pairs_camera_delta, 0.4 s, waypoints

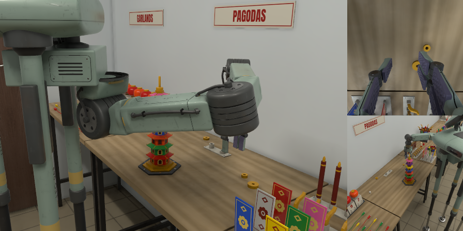R 191 98 1051, -2 96 26, 83 -13 54, 49. Base. Camera 507, 1 -96 -27

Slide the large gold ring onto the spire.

position x=+68 y=+81 z=-11 rotation rx=-0.1 ry=+0.2 rz=-0.6
